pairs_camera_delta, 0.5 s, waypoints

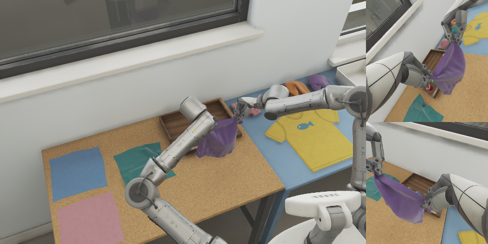R 239 -11 1498, -33 77 54, -49 -63 60, 0, tips 17 44 135, 25 53 135, 8 51 135, -11 51 132. L 73 17 1423, 2 69 73, -18 72 -67, 0, tips 19 -54 132, 28 -60 137, 5 -42 131, -11 -51 131. Base. Camera 1338, -2 -68 -73

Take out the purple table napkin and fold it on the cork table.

R: position x=+3 y=-26 z=-11 rotation rx=+7.3 ry=+13.7 rz=-6.3 thumb thumb_x=+5 thumb_y=+38 thumb_z=-19 index index_x=-6 index_y=-22 index_z=-10 middle middle_x=-3 middle_y=-10 middle_z=-6 ring ring_x=+0 ring_y=+0 ring_z=+0 | L: position x=-4 y=-2 z=+16 rotation rx=+0.0 ry=-11.1 rz=-11.8 thumb thumb_x=+3 thumb_y=-27 thumb_z=-15 index index_x=-9 index_y=+28 index_z=-12 middle middle_x=+0 middle_y=+1 middle_z=-1 ring ring_x=+0 ring_y=+0 ring_z=+0
